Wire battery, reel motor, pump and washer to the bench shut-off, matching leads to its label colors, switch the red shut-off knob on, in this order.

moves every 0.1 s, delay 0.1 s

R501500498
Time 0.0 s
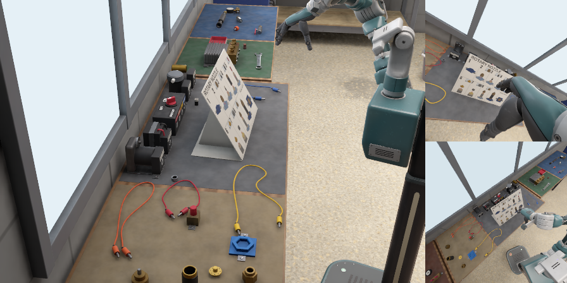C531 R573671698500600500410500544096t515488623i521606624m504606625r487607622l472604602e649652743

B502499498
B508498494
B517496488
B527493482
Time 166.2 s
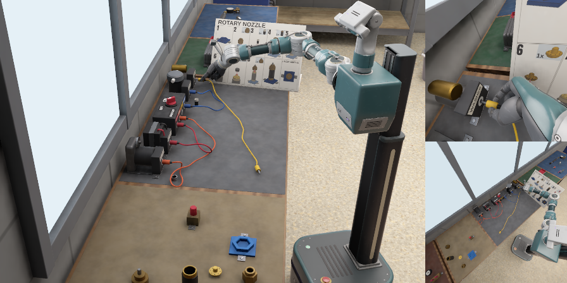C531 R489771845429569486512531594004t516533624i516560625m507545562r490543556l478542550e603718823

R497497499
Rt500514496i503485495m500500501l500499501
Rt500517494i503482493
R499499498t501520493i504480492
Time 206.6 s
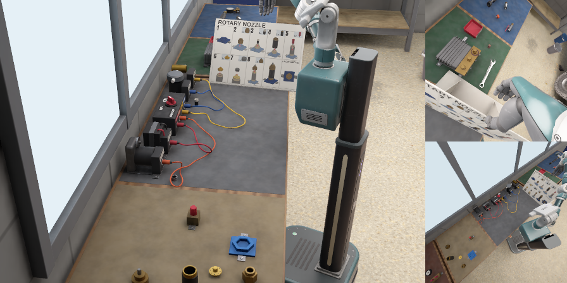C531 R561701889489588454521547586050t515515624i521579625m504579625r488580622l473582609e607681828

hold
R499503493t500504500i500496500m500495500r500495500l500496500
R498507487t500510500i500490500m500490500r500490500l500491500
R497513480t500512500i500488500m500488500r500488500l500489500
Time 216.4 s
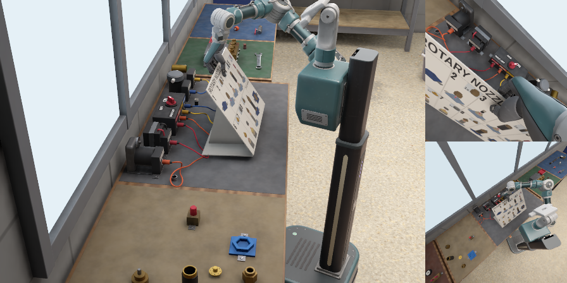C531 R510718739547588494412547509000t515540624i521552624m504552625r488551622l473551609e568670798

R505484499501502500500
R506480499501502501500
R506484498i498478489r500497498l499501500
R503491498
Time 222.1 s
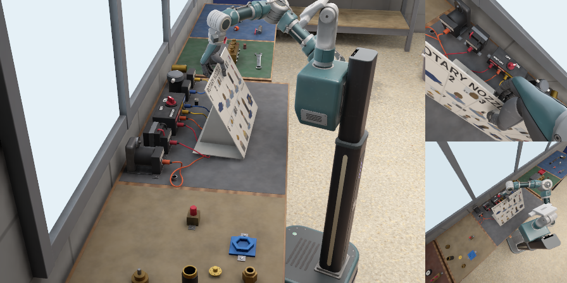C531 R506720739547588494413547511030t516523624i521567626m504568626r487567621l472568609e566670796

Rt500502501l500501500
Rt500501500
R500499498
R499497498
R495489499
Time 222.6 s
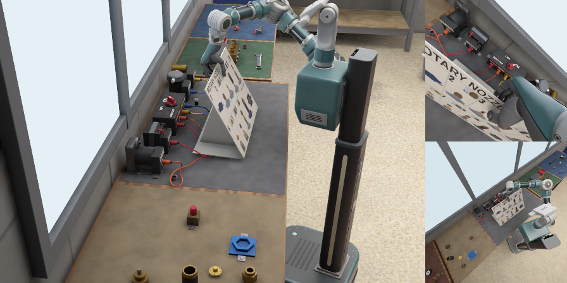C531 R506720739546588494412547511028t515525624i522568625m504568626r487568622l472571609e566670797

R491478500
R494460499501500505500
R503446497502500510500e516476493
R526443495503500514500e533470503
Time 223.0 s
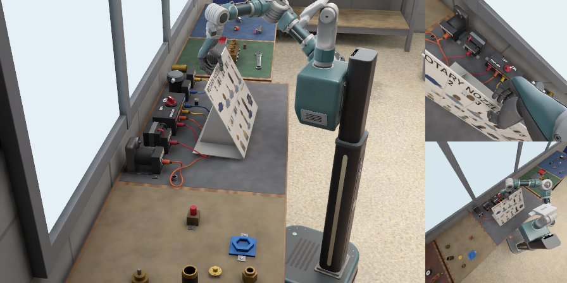C531 R504711739545589494412545511028t515525624i522568625m504568626r487568622l472571609e566668794

R546451493502500514500e544471512
R555465492502500512500
R551474492501500508500
R537485493
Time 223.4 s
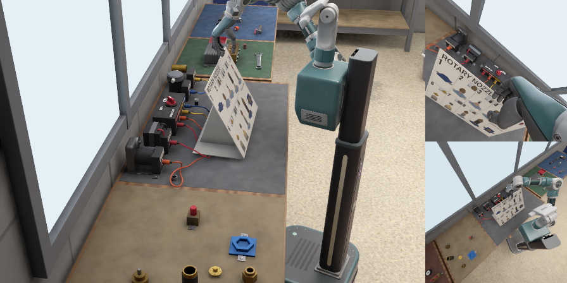C531 R518692738527596496405527513028t515525624i522568625m504568626r487568622l472571609e582656797

R523490494500500501500
R511496496
hold
hold
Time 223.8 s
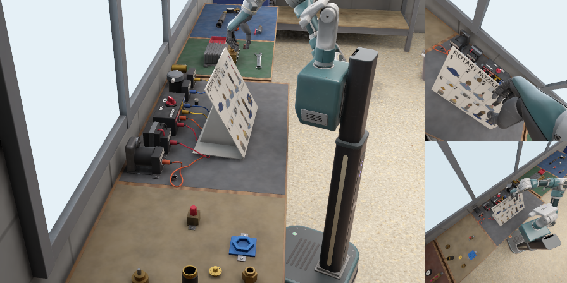C531 R529687736523597497404524513028t515525624i522568625m504568626r487568622l472571609e589654800

hold
hold
hold
R500500499
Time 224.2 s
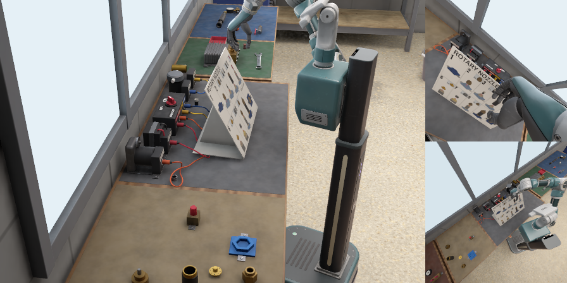C531 R529687736524597497404524513028t515525624i522568625m504568626r487568622l472571609e589654800

hold
hold
hold
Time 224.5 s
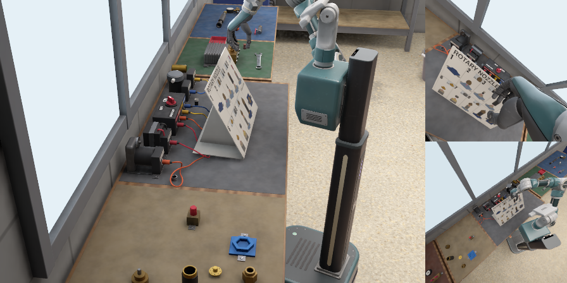C531 R529687736524597497404524513028t515525624i522568625m504568626r487568622l472571609e589654800

R500500498
done
